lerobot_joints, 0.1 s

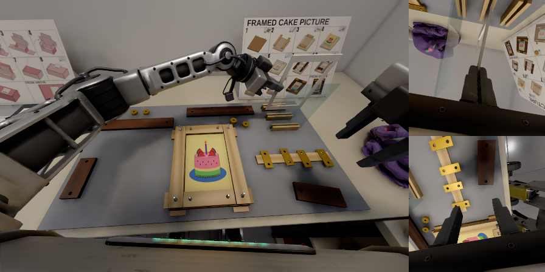R joints 128 78 -98 140 -63 101 -30, 254 -263 203, 1 1 -100, -100 -9 -1, 48. L joints 76 5 -77 72 -78 37 -35, 500 -212 161, 10 -90 -43, 99 9 4, 2. Torso joints 342. Base. Head 2 53. Camera 114 2 407, 60 2 -80, 4 -100 0
{"right_j1.pos": 127.6, "right_j2.pos": 77.8, "right_j3.pos": -98.4, "right_j4.pos": 140.1, "right_j5.pos": -63.0, "right_j6.pos": 101.5, "right_j7.pos": -30.3, "right_grip.pos": 44, "left_j1.pos": 75.6, "left_j2.pos": 4.5, "left_j3.pos": -77.2, "left_j4.pos": 71.9, "left_j5.pos": -78.3, "left_j6.pos": 36.5, "left_j7.pos": -34.9, "left_grip.pos": 2, "t1.pos": 341.9, "forward.pos": 0.0, "left.pos": 0.0, "turn_left.pos": 0.0, "pan.pos": 2.1, "tilt.pos": 53.0}

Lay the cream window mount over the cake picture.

{"right_j1.pos": 127.7, "right_j2.pos": 77.8, "right_j3.pos": -98.3, "right_j4.pos": 140.1, "right_j5.pos": -62.9, "right_j6.pos": 101.6, "right_j7.pos": -30.3, "right_grip.pos": 44, "left_j1.pos": 77.3, "left_j2.pos": 12.5, "left_j3.pos": -76.6, "left_j4.pos": 80.7, "left_j5.pos": -77.2, "left_j6.pos": 37.7, "left_j7.pos": -32.4, "left_grip.pos": 0, "t1.pos": 341.2, "forward.pos": 0.0, "left.pos": 0.0, "turn_left.pos": 0.0, "pan.pos": 2.0, "tilt.pos": 52.9}
